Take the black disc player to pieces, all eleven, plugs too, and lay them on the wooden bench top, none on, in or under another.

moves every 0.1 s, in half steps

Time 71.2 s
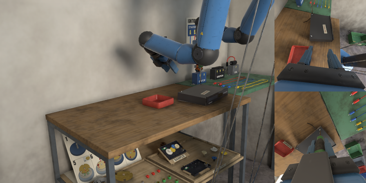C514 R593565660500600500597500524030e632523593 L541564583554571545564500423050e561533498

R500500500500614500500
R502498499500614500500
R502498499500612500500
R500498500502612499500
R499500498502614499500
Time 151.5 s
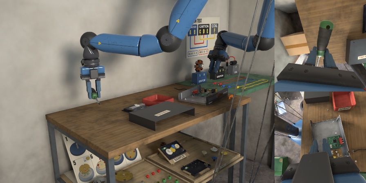C514 R601575623462582457425500566019e649530573 L451578519500600500594500534026e528519498

hold
R491492498495510495535 L523498517503508497500
R480484495489522490500 L547496537509516494500
R473478493486532485500 L566498553511522489500
R466474490481542482500 L577498562513528486500
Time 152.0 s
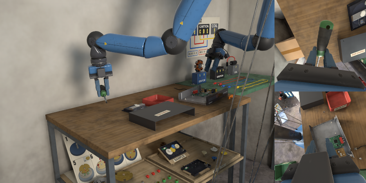C514 R596572622461581457439512578044e648529573 L462578528506600506597493521026e532522499

R462472489476546481500 L582498567513528488500
R460470490476548481500 L584498566515528488500
R458468491474550480500 L584498566515528488500
R458468489474550480500 L584496566518528489500
R458468489474548480500 L585496568518528489500
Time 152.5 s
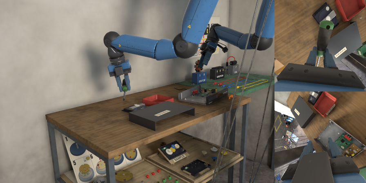C514 R585563619456579457485540590054e646529573 L484577547519597517598482493026e543526500

R460470488472548481500 L585496568518528489500
R460470488472548481500 L585498568520528490500
R460468490472548481500 L582496567521528492500
R458468491472548481500 L582496567521526492500
R460470490470546481500 L583496569523526492500
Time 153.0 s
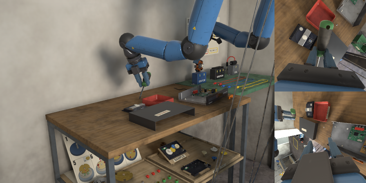C514 R573555616452577458533561572054e643529575 L507576566532591527591479464026e551528501

R464472489473542483500 L584496566523526492500
R467476492477536483500 L582496567523526494500
R473484493482528488500 L582496567523524494500
R479494491488520493500 L584496566525524493500
R485504490493510496500 L582494567526524495500
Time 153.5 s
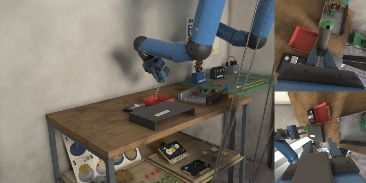C514 R565551614449575458557566549054e640528576 L530575584545582536578485439026e556529503

R489512490 L582494567526522497500
R494510493 L582494567528520497500
L579496564526520497500
L564496553522516498500
R500498500 L544496540516512498500
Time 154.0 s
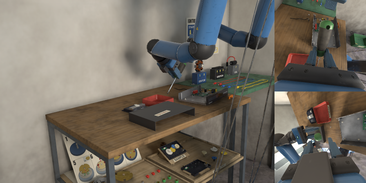C514 R564553613450575457558566548054e640528575 L550574600553572544565498424026e560529505

L522498521
L506498507504502499500
hold
hold
R490514492
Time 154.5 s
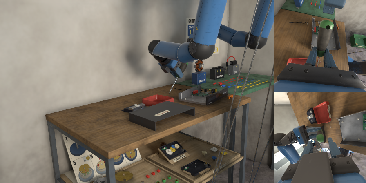C514 R564553612449575458558566548054e640528575 L552574602555570545564500423026e560528507

R481530484
R475538478
R470540475
R470542475
R473542476
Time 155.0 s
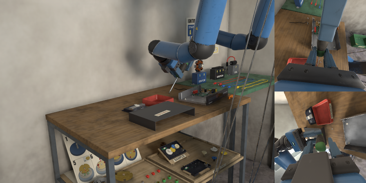C514 R556564606450575457558566548054e639528572 L552574602555570545564500423026e560528507

R476536480
R481528484
R491514490
hold
hold
R500500500
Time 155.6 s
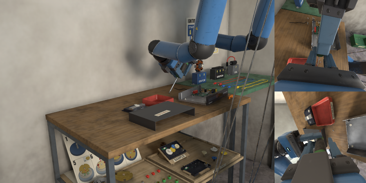C514 R553569603450575457558566548054e639529571 L552574602555570545564500423026e560528507

R500500500500502500460
R500498500500502500460
R500498500500500500460
R500500500500500500460
R500500500500500500469
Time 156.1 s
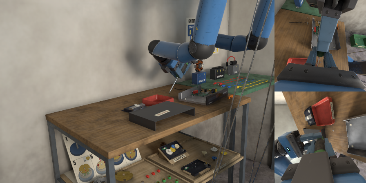C514 R553569603449575458558566548030e639529571 L552574602555570545563499423026e560528507

hold
hold
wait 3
L500498500501498502524
hold
hold
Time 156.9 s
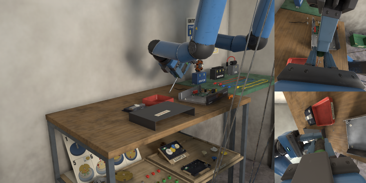C514 R553569603449575457557566549030e639529571 L552574602555571544563499423026e559528507

hold
hold
hold
L497494495
L486482487
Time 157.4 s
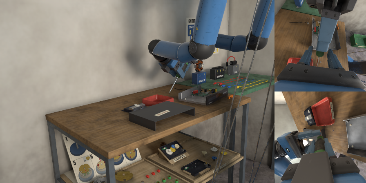C514 R553569603449575458558566548030e639529571 L552574602554571545564500423050e560528506

L476470480
L470462475
L473462476
L478472481
L487482489
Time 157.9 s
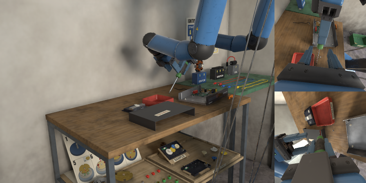C514 R553569603449575458558566548030e639529571 L544565596554571545564500423050e559529504

L495490495
hold
hold
hold
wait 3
R510496506501508487500
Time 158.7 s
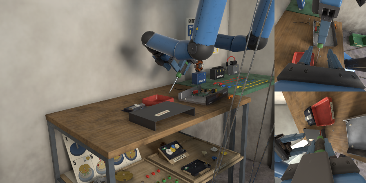C514 R553569604450576458559565547030e639529571 L544564595554571545564500423050e558529504

R520494513503520474500
R530492519507528463500
R535490522508534454500
R538486525512540453500
R538486525515542457500
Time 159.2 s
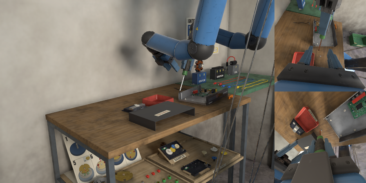C514 R561567609470592475588537531030e637528571 L544564595554571545564500423050e558529504

R538486527518542458500
R538486527518544460500
R538486525516556467500
R538488525514570474500
R535496522507582481500
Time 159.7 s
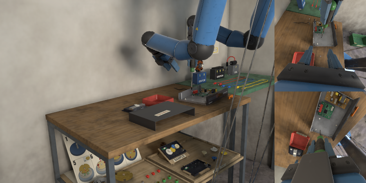C514 R573563617498600499597502476030e634528570 L544564595554571545564500423050e558529504

R530500519504590491500
R529502517501594498500
R527502517500594500500
R527504517500596500500
R527504517502596499500
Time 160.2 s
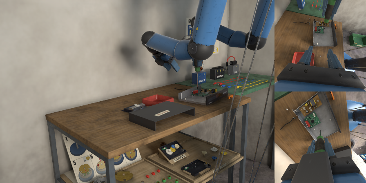C514 R580564622500600500541500409030e637528570 L544564596554571545564500423050e558529504

R527502516502594499500
R527502516500594500500
R527502516500596500500
R525502516502592499500
R520502513502572499500
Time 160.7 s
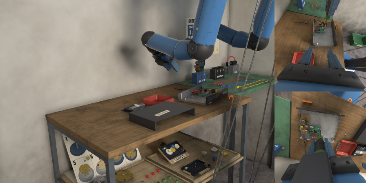C514 R587565626500600500456500410030e640529570 L544564596554571545564500423050e558529504

R515502508500550500500
R507500504500528500500
R502500501500512500500
hold
R502498499
R502498499500500500500
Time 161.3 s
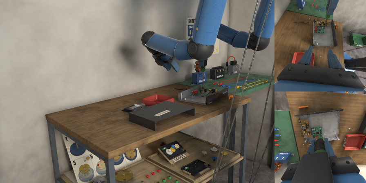C514 R589566627500600500440500420030e641529570 L544564595554571545564500423050e558529504

hold
hold
R500514500500504500500
R501530502500506500500
R501534502500504500500
R500530500
